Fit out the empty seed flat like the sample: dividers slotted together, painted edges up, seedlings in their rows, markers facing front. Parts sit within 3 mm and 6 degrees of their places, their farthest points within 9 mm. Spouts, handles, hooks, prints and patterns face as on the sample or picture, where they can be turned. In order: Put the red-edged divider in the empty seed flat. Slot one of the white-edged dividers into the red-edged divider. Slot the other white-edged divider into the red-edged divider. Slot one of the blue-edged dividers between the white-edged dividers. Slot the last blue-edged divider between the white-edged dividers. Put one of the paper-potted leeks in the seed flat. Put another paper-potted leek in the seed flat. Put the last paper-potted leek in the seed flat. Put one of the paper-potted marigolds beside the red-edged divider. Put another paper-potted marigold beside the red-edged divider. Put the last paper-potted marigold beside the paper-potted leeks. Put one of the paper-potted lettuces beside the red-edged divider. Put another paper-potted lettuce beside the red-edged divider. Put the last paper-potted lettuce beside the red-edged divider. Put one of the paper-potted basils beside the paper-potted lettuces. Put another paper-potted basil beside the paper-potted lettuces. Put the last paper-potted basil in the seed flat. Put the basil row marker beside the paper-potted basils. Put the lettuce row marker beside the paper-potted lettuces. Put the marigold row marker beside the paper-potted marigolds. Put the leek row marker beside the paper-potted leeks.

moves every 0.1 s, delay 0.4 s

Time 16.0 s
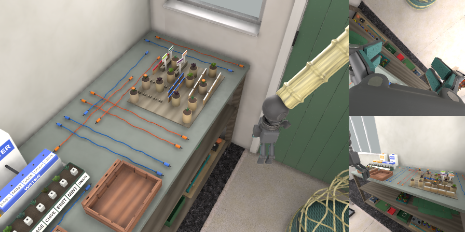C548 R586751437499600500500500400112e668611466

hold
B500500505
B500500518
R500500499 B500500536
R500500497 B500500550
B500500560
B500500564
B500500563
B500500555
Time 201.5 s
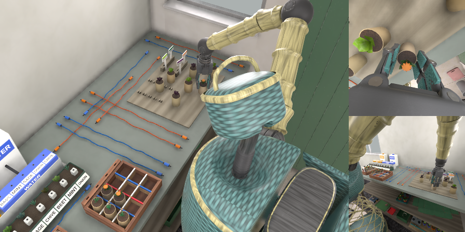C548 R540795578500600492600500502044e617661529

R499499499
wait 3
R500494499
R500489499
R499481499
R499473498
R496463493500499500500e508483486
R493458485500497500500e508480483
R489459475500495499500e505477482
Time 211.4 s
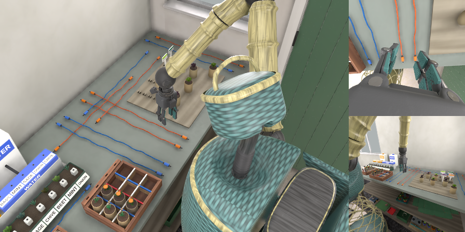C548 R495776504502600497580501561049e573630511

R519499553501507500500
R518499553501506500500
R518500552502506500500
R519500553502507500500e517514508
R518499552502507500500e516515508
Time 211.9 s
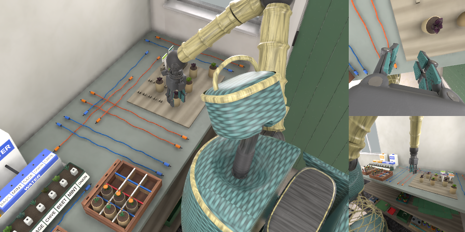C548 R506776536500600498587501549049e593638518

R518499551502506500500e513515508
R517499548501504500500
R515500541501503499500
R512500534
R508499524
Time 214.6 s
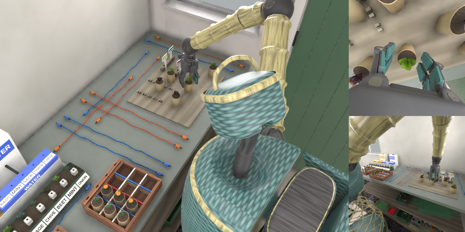C548 R521795582500600500593500536066e599660533

R499499499500500500476
hold
hold
hold
hold
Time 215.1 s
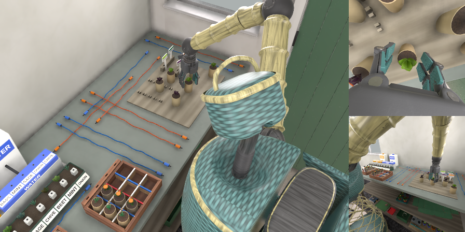C548 R521795582500600500593500536066e599660533

hold
R500495500
R500489500
R500481499
R499472497
R496463492500499500500
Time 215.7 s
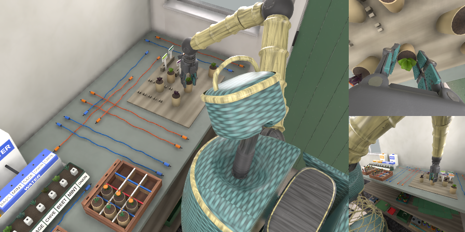C548 R521795582500600500593500536044e599660533

R492458486500497499500
R486459476500496499500e505478484
R481465466500494500500
R478475459500493500500
R474484454500493500500
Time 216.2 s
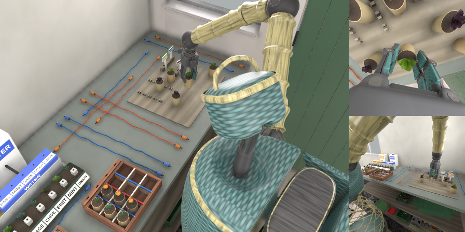C548 R520780580499600500593501537044e603651527

R473492452500493500500
R473497451499493500500e482488494
R474499451499493500500e480490495
R473500452499493500500e477489494
R472500451499493500500e475489494
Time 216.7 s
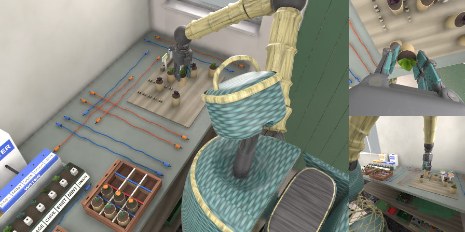C548 R510766561500600501588500547044e601642520

R473500451500493500500e474490493
R473500451500493501500e472490492
R473500451499493501500
R473500451499493500500
R473500451499493500500
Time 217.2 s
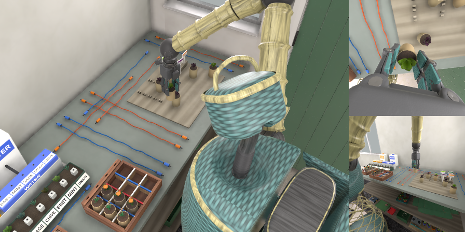C548 R495766532501600501581499559044e585633514

R473500451499493501500
R473500451499493501500
R472500452499493500500
R472500452499493500500
R472500452499493501500
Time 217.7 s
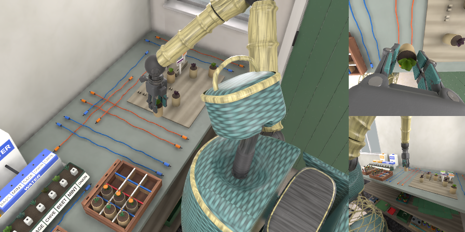C548 R481766504501600501572499569044e567627507

R473500451499493501500
R473500451499493501500
R472500451499493500500
R472501451499493500500
R473501452499494501500
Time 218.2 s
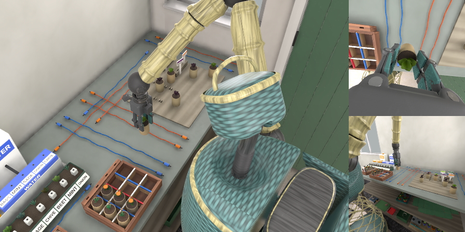C548 R466766478500600501562499579044e546623497

R473504452499495501500
R473508453499497501500
R474515456499498501500
R479522463
R486525476
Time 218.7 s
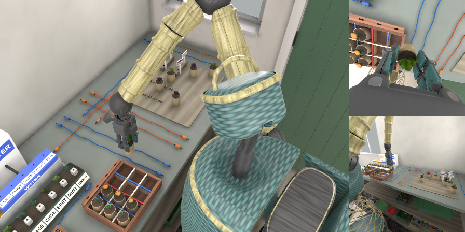C548 R453766451500600501551499586044e526623484

R492525487
R496519494
R499511498
R500505500500500500500
R500502500
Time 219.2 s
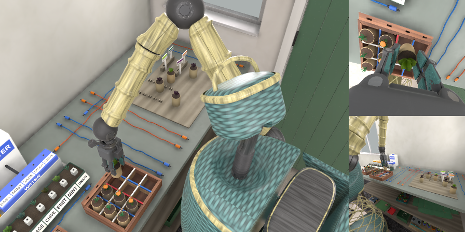C548 R442777432500600501549499587044e507628471

hold
hold
hold
hold
hold
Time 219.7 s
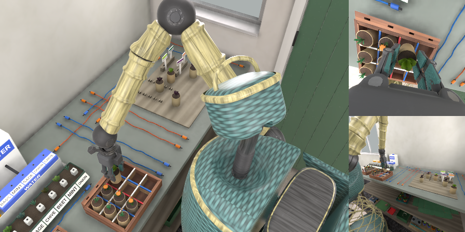C548 R442782431500600500549500587044e504630470

R500500501
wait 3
R500503499
R500506499
R500512500
R500517500
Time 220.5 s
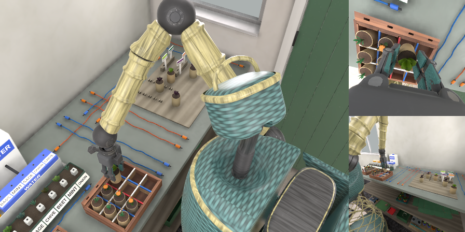C548 R442782431500600500549500587044e504630471

R500520499
R500520499
R500516500
R501510500
R501506500
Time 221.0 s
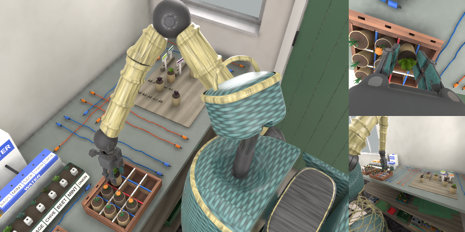C548 R442789431500600500549500587044e498633468

R500504500
hold
R500501499
hold
hold
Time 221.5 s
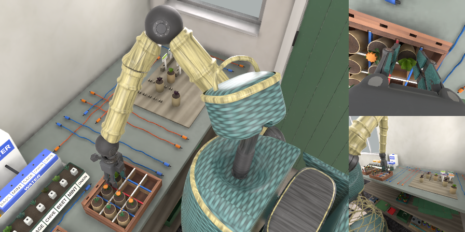C548 R442795431500600500549500587044e494636466

R500500500
hold
hold
hold
R500500500500500500505
hold
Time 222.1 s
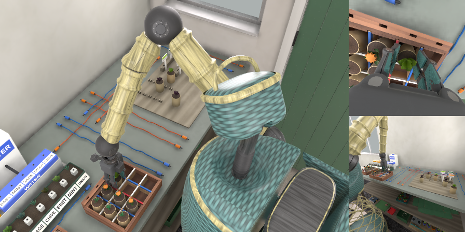C548 R442795431500600500549500587044e494636466

hold
hold
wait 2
R500498499
R500495499
R500490500
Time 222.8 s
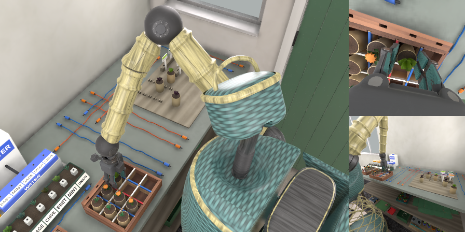C548 R442795431500600500549500587049e494636466

R500484500
R500477501
R502470504
R505468515500501500500
R511477531500504500500
R516486545500507500500
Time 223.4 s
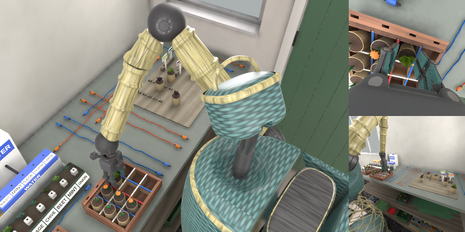C548 R442790431500600500549500587049e499632469

R518493551500510499500
R517496551500511499500
R517498551500513500500
R518500551501514500500
R519501552501514500500
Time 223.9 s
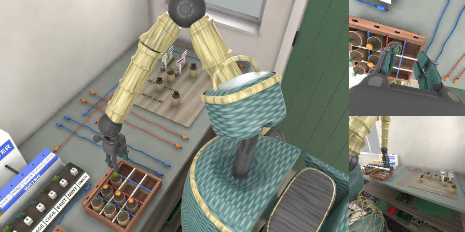C548 R447777447500600500556500583049e517627482

R518500552501514500500
R517500551501514499500
R517500551500514499500
R517500552501513500500
R518500552501513500500
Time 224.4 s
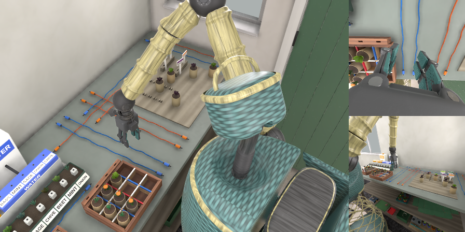C548 R456777475500600500575501566049e533627495

R518500551501514500500
R517500552501514500500
R517500551501514499500
R518500551501514499500
R517500552501514500500
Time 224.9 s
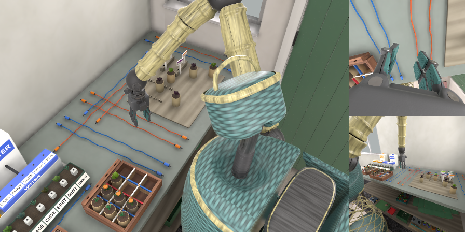C548 R466777504500600499589501545049e547630506

R517500552501514500500
R517500551501513500500
R517500551501513500500
R518500551501514499500
R518500551501514499500
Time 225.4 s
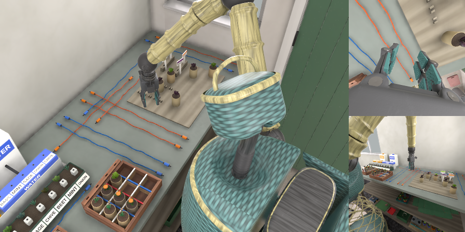C548 R475777533500600499598500519049e559635514

R517500551501514500500
R517500551500514500500
R518500552500513500500
R517500550501512500500
R516500548501510499500
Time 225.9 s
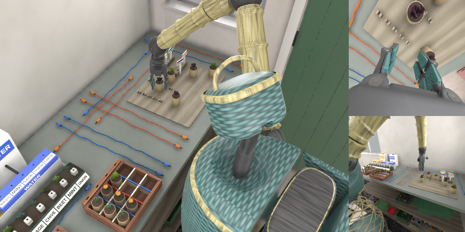C548 R485777562500600499600500493049e566641521

R514500542501507499500
R511499534501504500500
R509499525501502500500
R505499515
R502500507
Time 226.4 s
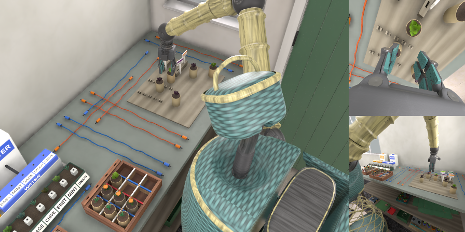C548 R494777590500600499596500471049e569651528

R500499503
R500499501
hold
hold
hold
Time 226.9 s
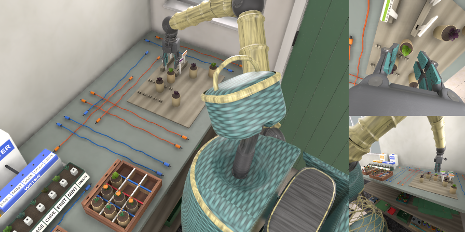C548 R497777601500600499595500468049e570654531

hold
hold
R500499499
R500499498
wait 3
R499504499500501500517
R498509498
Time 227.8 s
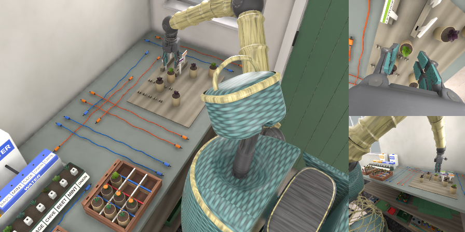C548 R497777601500600500595500468049e570654531

R498518498
R498525499
R499530500
R500529500
R501520499
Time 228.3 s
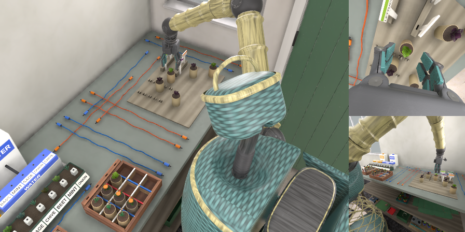C548 R497781600500600500595500467066e568656532

R500510499
R500504499
R500502499
hold
hold
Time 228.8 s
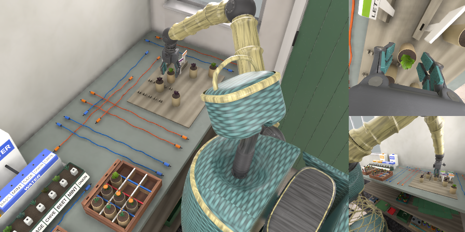C548 R496794600500600499594500467066e564662535

hold
R500499499501500500476
hold
hold
hold
hold
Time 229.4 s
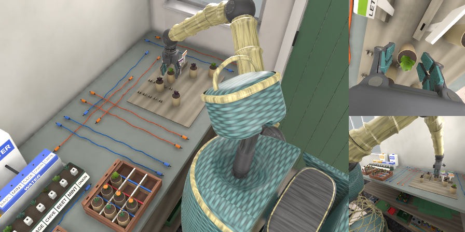C548 R496795600500600500594500467066e564662535

hold
R499495499
R499489499
R500480499
R500472497500499500500
R498463492500497500500
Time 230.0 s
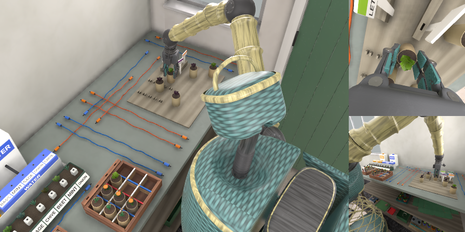C548 R496794600500600500594500467044e564662535

R495458485500496500500
R492459473500493500500
R490464462500490499500
R488474454499488499500
R487484449499487500500
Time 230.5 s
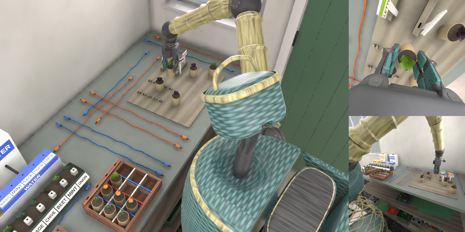C548 R496778597499600500596501471044e569652530

R486492447499486500500
R486496446500486500500e502485487
R486499445500487500500
R486500445499487500500
R487500446499487500500
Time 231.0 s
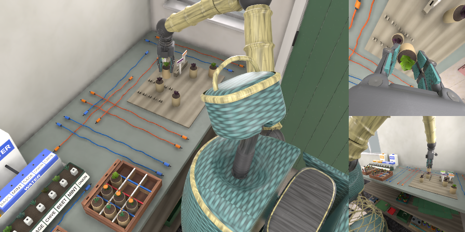C548 R490766572500600500600500493044e573639519

R487500447499487500500
R486499447499486500500
R486500446499486500500
R486500445499487500500
R486500446499487500500
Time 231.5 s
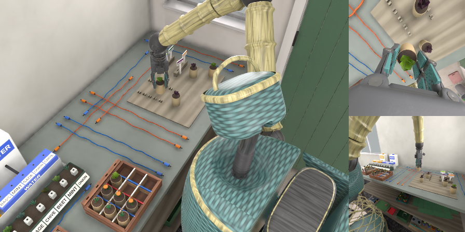C548 R483766542500600501598500518044e570631512

R486500446500487500500
R486500447500487500500
R486500447499487500500
R486500446499487500500
R487500446499487500500
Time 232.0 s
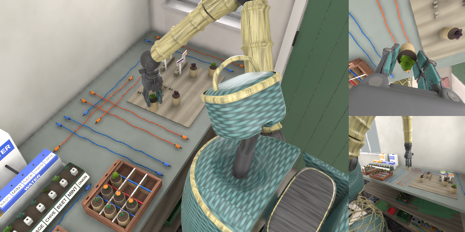C548 R476766512500600501590500543044e562625504

R487500447499487500500
R486500447499486500500
R486500447499487500500
R485499447499487501500
R486500446499487501500
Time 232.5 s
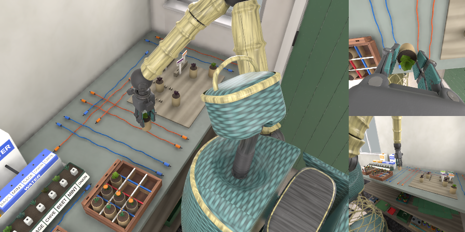C548 R470766483500600501577499564044e550620494

R486500446499487500500
R485501447499488500500
R485504447499491500500
R486508447499494500500
R487515452
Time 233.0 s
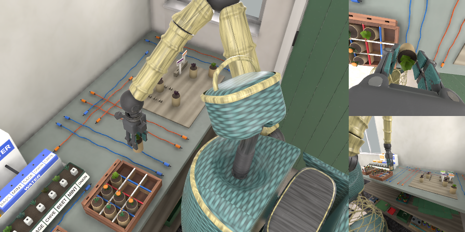C548 R463766453500600502558499582044e535618483

R489522460499499501500
R492526473
R495525486
R498518495
R499511499499500500500
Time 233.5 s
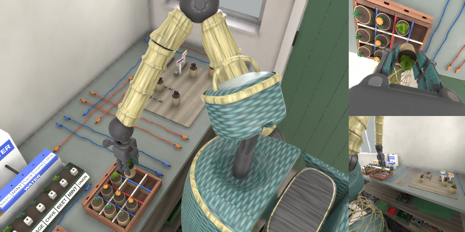C548 R457773426500600502549499587044e516619466

R500505500
R500502500
hold
hold
hold
